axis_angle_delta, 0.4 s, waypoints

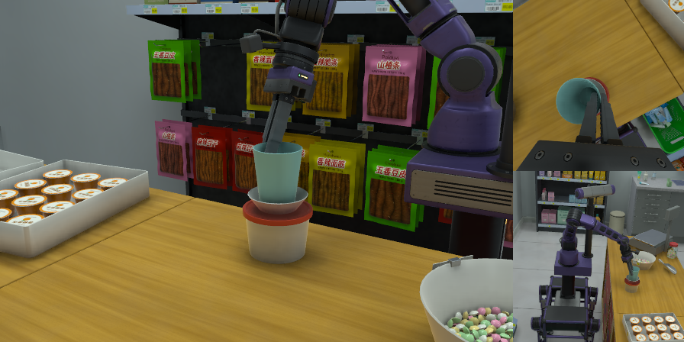R 240 436 150, 12 35 -93, 81 -57 -11, 5. Camera -136 1118 361, 48 -83 -29, -87 -50 0

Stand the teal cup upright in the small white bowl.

position: 0.0 0.0 -0.3; rotation: -0.39 0.92 0.01 0.5; gripper: 0.0
